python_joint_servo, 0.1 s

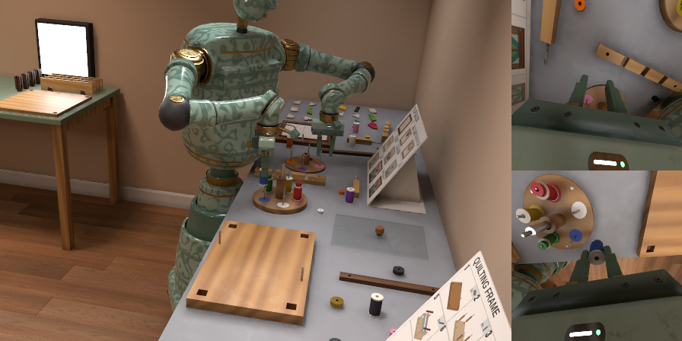R joints 81 48 -84 125 114 -112 70, 382 -183 144, 0 -1 -100, 68 -73 1, 27. L joints 83 50 -95 132 105 -103 69, 339 185 110, -1 1 -100, -72 -69 0, 33. Torso joints 332. Base. Camera 1417 -1340 778, -63 68 -38, 72 70 6
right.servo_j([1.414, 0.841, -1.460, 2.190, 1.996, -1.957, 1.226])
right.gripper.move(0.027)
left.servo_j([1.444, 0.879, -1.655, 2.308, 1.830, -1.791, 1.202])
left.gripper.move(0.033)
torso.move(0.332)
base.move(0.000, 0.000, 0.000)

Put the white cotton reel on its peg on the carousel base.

right.servo_j([1.444, 0.795, -1.497, 2.218, 2.000, -1.951, 1.398])
right.gripper.move(0.022)
left.servo_j([1.432, 0.981, -1.646, 2.343, 1.817, -1.776, 1.129])
left.gripper.move(0.036)
